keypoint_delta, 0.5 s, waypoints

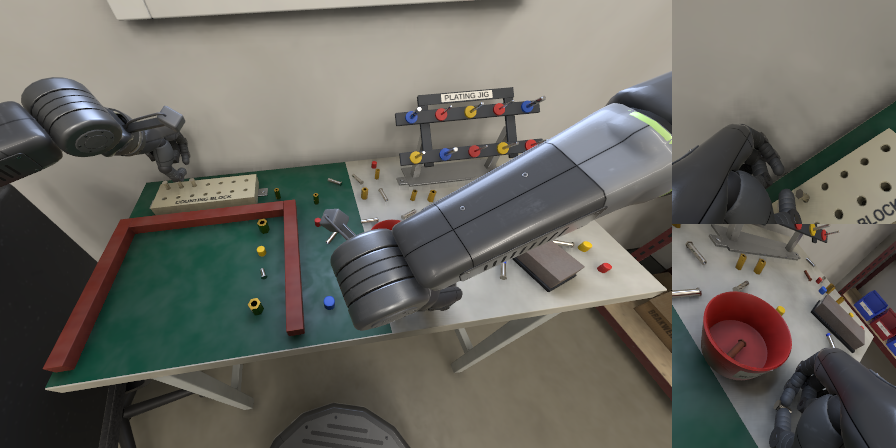R 112 406 183, 0 100 0, 83 0 55, 0, tips 17 36 106, 19 53 107, 7 44 68, -9 40 61, -21 39 55. L -322 339 439, 3 99 12, 12 11 -99, 7, tips 17 -31 106, 18 -63 108, 6 -43 74, -10 -41 65, -21 -39 60. Base. Camera 405, -1 76 64, 100 2 0

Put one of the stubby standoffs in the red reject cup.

R496449516502500497498500502t501505498i501495498m500500496r500500496l501501498 L500501500499500504501501496t500500500i500500500m500500500r500500500l500500500 B500500500
